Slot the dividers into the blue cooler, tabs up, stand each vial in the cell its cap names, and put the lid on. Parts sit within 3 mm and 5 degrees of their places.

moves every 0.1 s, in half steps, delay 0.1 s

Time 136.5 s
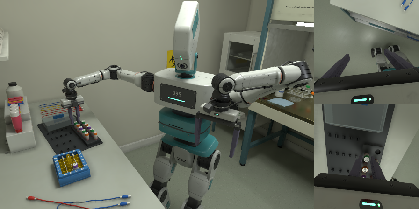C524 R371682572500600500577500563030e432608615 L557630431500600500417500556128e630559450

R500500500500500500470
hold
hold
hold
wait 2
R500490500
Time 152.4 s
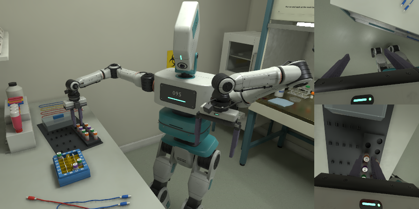C524 R378681564500600500578500563030e432606615 L557630431500600500417500556128e630559450

R500504500
hold
R500500500500500500470
hold
hold
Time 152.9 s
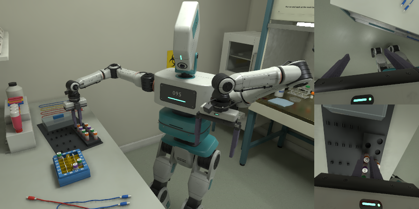C524 R378682564500600500578500563020e432606615 L557630431500600500417500556128e630559450

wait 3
R500490500
R500476500
R500452500
R501432497
R503420483
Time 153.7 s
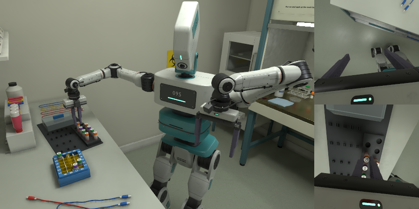C524 R378677564500600500578500563020e432605616 L557630431500600500417500556128e630559450

R506418462
R511438430502502499500
R516466408500506500500
R520488398500506500500
R519496396499506498500
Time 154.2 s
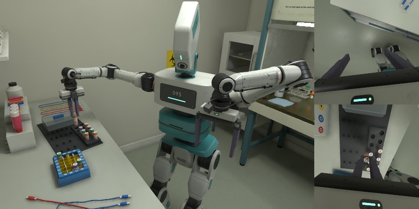C524 R380659550500600500579500561020e426606607 L557630431500600500417500556128e630559450

R518500394499508498500
R518502394500508500500e469500424
R520502393498506501500e472496422 Le501496497
R518502394498506501500e478498420 Le501502497
R519502396498508501500e479502415
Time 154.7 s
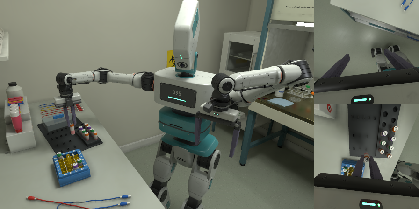C524 R385659521500600501583499556020e416606587 L557630431500600500417500556128e630558450

R518502398500508500500e484502415
R517506410e491502420
R513512425498502501500e495502438
R507514450
R503514474
